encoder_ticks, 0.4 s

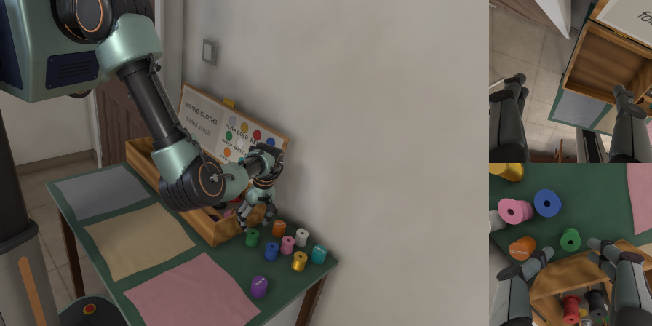R joints -8 36 90 36 -82 -144, 375 -442 86, 0 0 -100, -81 59 0, 51, tips 0 -35 145, 12 33 146, -12 34 147. L joints 30 -7 84 -7 -114 91, 559 188 258, 0 0 -100, 0 -100 0, 126, tips 0 75 145, 12 -74 147, -12 -74 147. Torso joints 880. Base. Camera -342 -724 736, 78 38 -50, 50 -86 13
1957,2454,3076,2454,1113,414,51,0,-35,145,12,33,146,-12,34,147,2394,1965,3002,1969,747,3082,126,0,75,145,12,-74,147,-12,-74,147,880,0,0,2048

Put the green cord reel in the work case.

1978,2409,2998,2415,1159,372,54,0,-36,145,12,35,146,-12,35,147,2394,1965,3002,1969,747,3082,126,0,75,145,12,-74,147,-12,-74,147,880,0,0,2048
